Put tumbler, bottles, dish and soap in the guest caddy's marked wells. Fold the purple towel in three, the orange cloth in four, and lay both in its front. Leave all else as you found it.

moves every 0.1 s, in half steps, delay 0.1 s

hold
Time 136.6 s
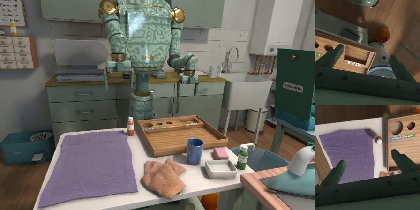C519 R454563481500600499592500539110e449532550 L549588543500600499592500539110e531544613

Le511500503
Le527502506
Le536502508
hold
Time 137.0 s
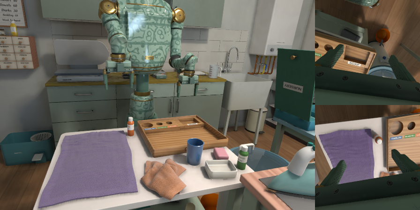C519 R454563481500600500592500539110e449532550 L549588543500600499592500538110e534544614

L501498502
hold
hold
hold
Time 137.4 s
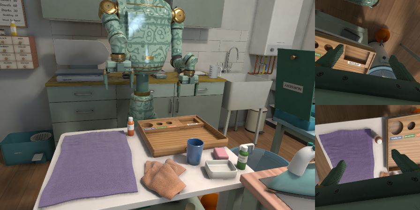C519 R454563481500600500592500539110e449532550 L549588543500600499592500538110e536544614

hold
B502497499
B507490497
B512480494
B518471492
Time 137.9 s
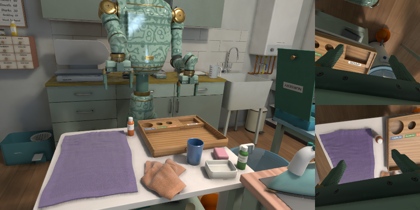C519 R453563480500600499592501538110e448532548 L548588542500600499592500538110e535544612

R494502495 B522464490
B525460488
B526457488
B527457488
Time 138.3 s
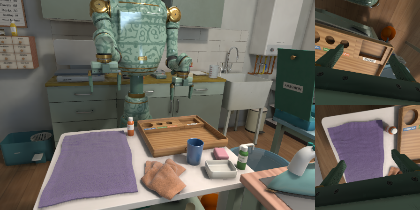C519 R439563467500600500593501536110e436532536 L535588525500600499594500535110e525544597

B526459488
B523464489
B519470491
B513478494
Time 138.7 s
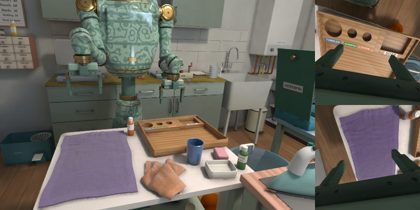C519 R422563451500600500595500532110e421532521 L520588506500600499595500532110e513544579

B508487496
hold
hold
hold
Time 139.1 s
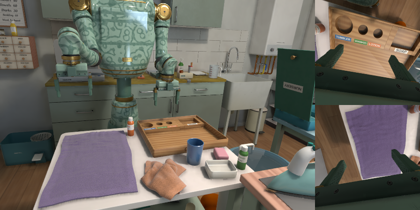C519 R415563446500600500595500531110e416532515 L514588500500600499595500531110e508544572

hold
hold
hold
R501496502 L501498502
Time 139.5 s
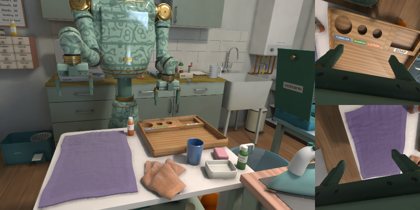C519 R416563446500600500595500531110e416532515 L515588500500600499595500531110e508544572

Re505510496 Le491514497
R500498500e512518492 L500498500e483526493
Re522520491 Le480532490
R499500498e529514493 L499498498e480528490
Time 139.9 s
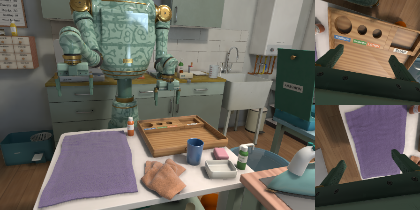C519 R416563447500600499595500531110e417534515 L515588501500600499595500531110e507547572

R502500499e525508494 Le483520493
Re514504498 L501500502
hold
hold
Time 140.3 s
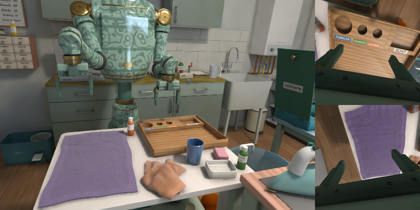C519 R416563446500600499595500531110e422536513 L515588500500600499595500531110e503552570

hold
R496500501501500502500
R484502503500498508500
R465502503500494519500
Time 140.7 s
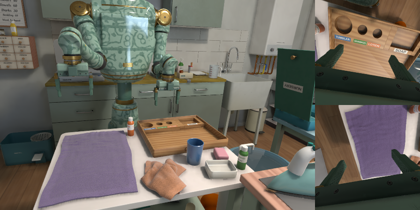C519 R416563446500600500595500531110e422536513 L515588500500600499595500531110e503552570

R442502503499490532500
R422496504500488546500
R403486505500484559500
R389472506503478570500e456524514
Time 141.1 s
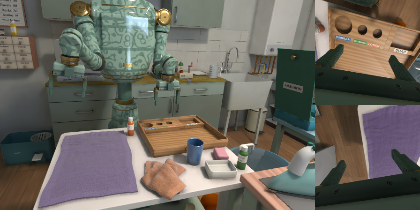C519 R404563447477597499590521537110e419538514 L515588500500600499595500531110e503552570

R380452506506476584500e448528514
R380426506509472596500e443528520
R396396508515470607500e438528524
R425370507518470618500
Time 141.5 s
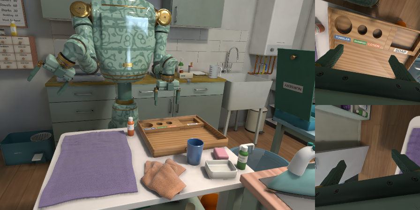C519 R383556448434575495563559550110e409544518 L515588500500600499595500531110e503552570

R468352510521470627500
R521342514523470640500e418524540
R586350525523474648500e409518543
R648378544520476655500e404512547
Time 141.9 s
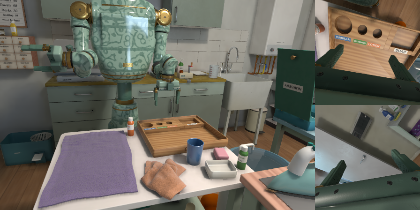C519 R373523450403487478475570567110e394549525 L515588500500600499595500531110e503552570

R692418570513482660500e400504548
R701464592497492656500e397492541
R679500601476502650500e396480524
R640532590459510643500e397468507
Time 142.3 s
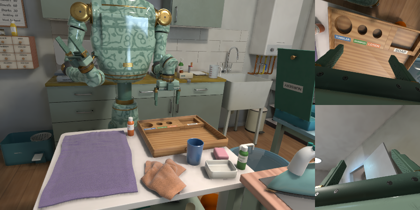C519 R409505464471411464424499565110e374550535 L515588500500600499595500531110e503551570

R608562571446516636500e399458492
R580588554435520625500e408452481
R560600544424518610500e428452472
R547590537412514586500e454460462
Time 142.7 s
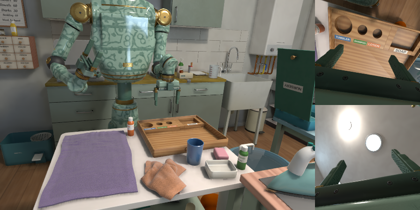C519 R431514478550414490450462578110e354543535 L515588500500600499595500531110e503552570

R544568539400504563500e480468450
R541550537392492542500e502476441
R536544533388482529500e515480434
R527548519388476525500e521480433
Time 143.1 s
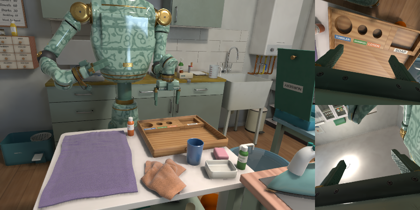C519 R442532487588461526471500596110e349536526 L515588500500600499595500531110e503551570

R520556504390472522500e523476432
R515566493388466518500e525468431
R513582489381456514500
R507592487381444508500
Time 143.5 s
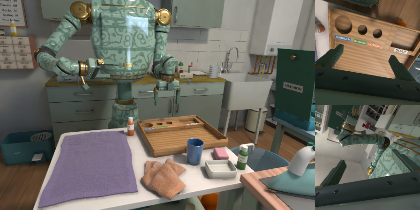C519 R447545490581517556448567553110e354531512 L515588500500600499595500531110e503551570

R495592485392436503500e519456440
R483584478402432502500e514454445
R471574467413430502500e510454453
R461564458422428506500e510454459
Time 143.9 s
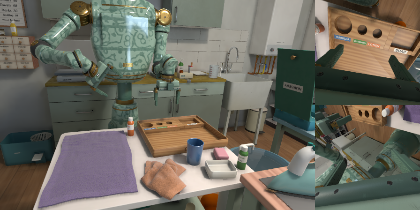C519 R447564486554566552442574466110e358522499 L515588500500600499595500531110e503552570

R455552451432430509500e510456465
R454540447438430509500e507458470
R453532445447434510500e506460473
R453524445454440514500e507462475
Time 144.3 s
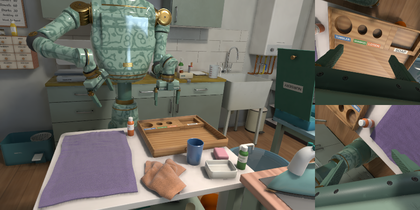C519 R438576476527591532474539412110e360513491 L515588500500600499595500531110e503551570

R456516447461446515500
R462508453469452514500
R467504460475460514500
R473502467481468512500
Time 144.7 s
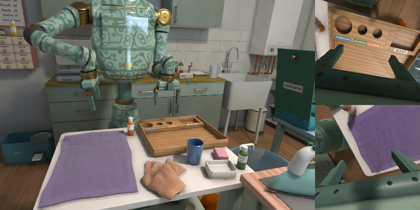C519 R430580466510599513507512401110e360506487 L515588500500600499595500531110e503552570

R479500473486474509500
R486500483491484505500
R493498492495492504500
hold
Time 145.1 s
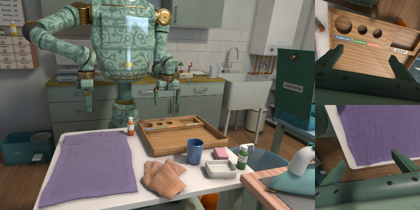C519 R424580460501600502529501404110e360503486 L515588500500600499595500531110e503552570

hold
hold
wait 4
L500498500
L495496491498504501500
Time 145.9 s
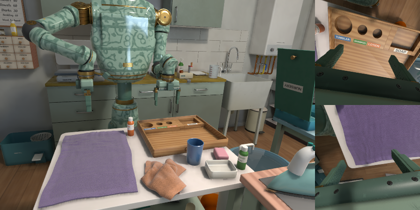C519 R424580459500600500531500405110e361503486 L515588500500600499595500531110e503552570

L483490474494512502500
L469480453489522504500e524494476
L455470439485532505500e538490467
L444466429483540505500e546484458
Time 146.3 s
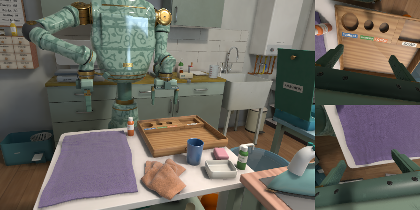C519 R424580459500600500531500405110e361503486 L510585493498600494598503520110e505551567

L433464427483550505500e553476448
L429468434485556505500e562468443
L433474448489556504500e567460441
L446486461492556500500e572450442
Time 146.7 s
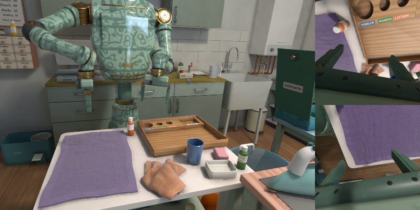C519 R424580459500600500531500405110e361503486 L496578479492598485598506483110e516546556

L467498475497554499500e574442443
L494510487503548495500e576434447
L522520497508538493500e577428453
L551524501510528493500e573426460
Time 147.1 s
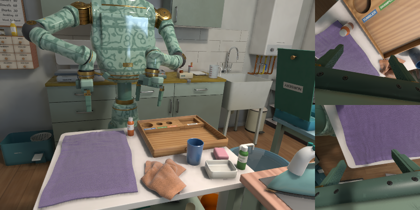C519 R424580459500600500531500405110e361503486 L490579474490599488586503448110e531534544

L576524501510520493500e570424470
L592518500510512493500e562426478
L601512500510504491500e553428483
R499500503 L598506498506498492500e545436490
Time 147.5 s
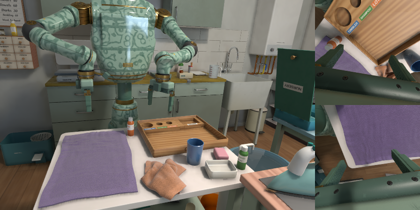C519 R424580459500600500531500405110e361503486 L504583474494600496579502438110e545519537

L590500499505496494500e537448497
L575498499503494495500e529458499
L556496499e521470500
L534496500501498497500e511484501
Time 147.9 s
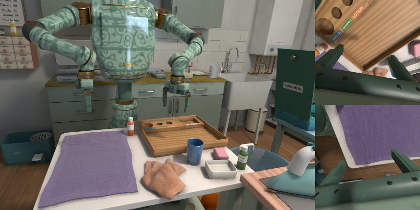C519 R424580459500600500531500405110e361503486 L524584474499600500580500441110e553507536

Le504494499
hold
hold
hold
